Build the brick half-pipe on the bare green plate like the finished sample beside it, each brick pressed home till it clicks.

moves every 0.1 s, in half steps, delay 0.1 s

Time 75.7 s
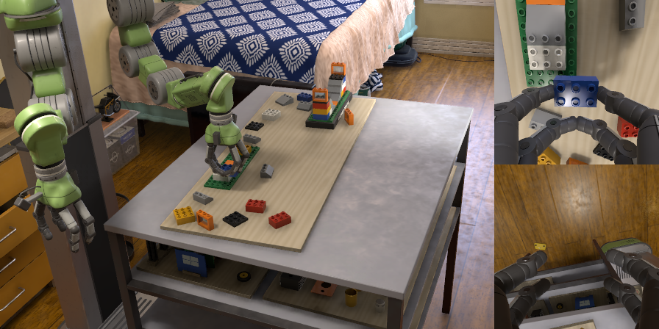C529 R393685523500600500419500559066t518459646i518541646m482541646r482459646e373647594 L467711631501600499594498465040t518527646i518470646m482495639r482505640e425671693

L461510517
L480514510
L492510505499498503500
hold
hold
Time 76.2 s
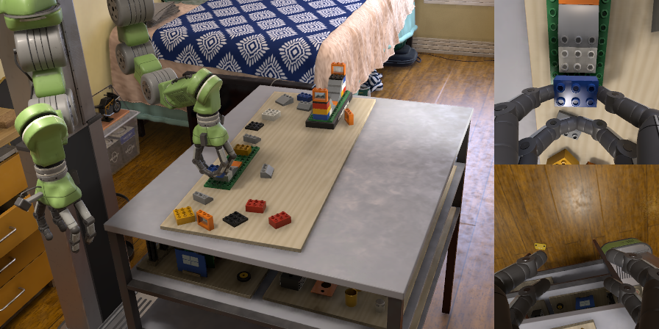C529 R393685523500600500419500559066t518459646i518541646m482541646r482459646e373647594 L462713633500600499594500466040t518527646i518471646m482495639r482505640e422672696

hold
L500508500
L502518499
L501524502
L499522503
L499518503
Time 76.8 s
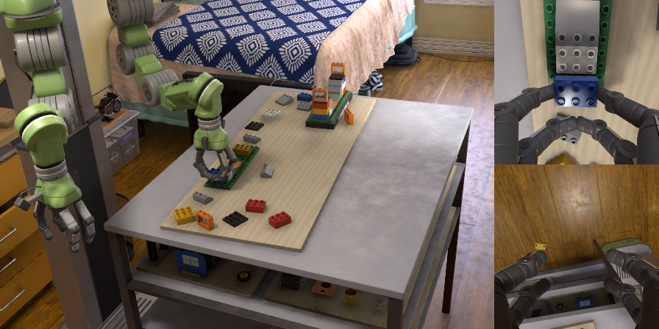C529 R393685523500600500419500559066t518459646i518541646m482541646r482459646e373647594 L462717633500600500594500466040t518527646i518471646m482495639r482505640e422675696

L499514503
L498510504
hold
L500502504
hold
